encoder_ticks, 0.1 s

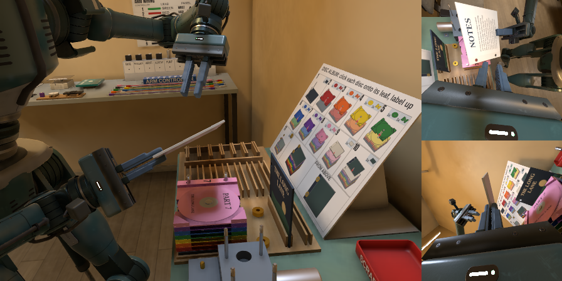R joints 39 33 -105 115 93 71 -3, 359 10 186, 79 51 35, 50 -21 -84, 3. L joints 62 65 -56 120 112 -74 -40, 374 157 269, -6 -64 -77, -100 1 6, 18. Torso joints 404. Base. Camera 603 -435 421, -28 88 -39, 96 29 -5
2494,2424,850,3354,3108,2857,2017,3,2758,2788,1416,3408,3327,1201,1599,18,404,0,0,2048

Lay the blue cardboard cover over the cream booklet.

2445,2403,908,3387,3274,2877,2066,0,2811,2742,1378,3422,3230,1157,1736,18,404,0,0,2048
